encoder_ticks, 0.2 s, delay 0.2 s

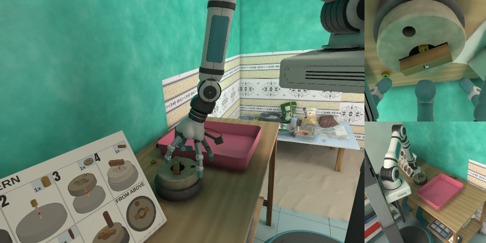R joints -47 49 120 2 -15 -15, 420 382 124, 31 32 -89, 43 79 43, 119, tips 0 -118 127, 110 -36 130, 37 50 147, 13 -17 94, -59 -19 147. Torso joints 848. Base. Camera -72 804 489, 69 -63 -34, -70 -71 -10
1514,2602,3409,2076,1877,1875,119,0,-118,127,110,-36,130,37,50,147,13,-17,94,-59,-19,147,848,0,0,2048

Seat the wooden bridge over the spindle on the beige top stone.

1516,2590,3360,2092,2022,2030,119,0,-118,128,112,-36,129,36,50,147,13,-17,94,-59,-19,147,848,0,0,2048
